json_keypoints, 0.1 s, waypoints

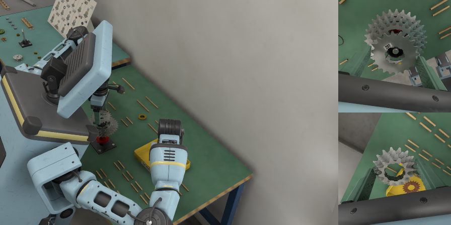R 391 -321 202, -1 0 -100, -78 62 1, 74. L 323 91 179, -1 1 -100, -61 -79 0, 82. Base. Camera -87 -1011 1192, 43 63 -65, 86 -51 7
{"right": {"points": [392.0, -321.4, 322.4, 427.4, -350.4, 201.9, 353.7, -291.4, 203.0]}, "left": {"points": [324.0, 89.4, 298.9, 291.6, 50.4, 178.7, 354.3, 131.2, 179.2]}, "base": [0.0, 0.0, 0.000]}

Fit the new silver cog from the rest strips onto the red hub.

{"right": {"points": [391.5, -320.5, 323.1, 422.5, -346.0, 202.6, 357.7, -294.1, 203.6]}, "left": {"points": [323.3, 88.2, 285.2, 294.5, 53.8, 165.1, 349.8, 125.2, 165.3]}, "base": [-0.6, 0.2, 0.000]}
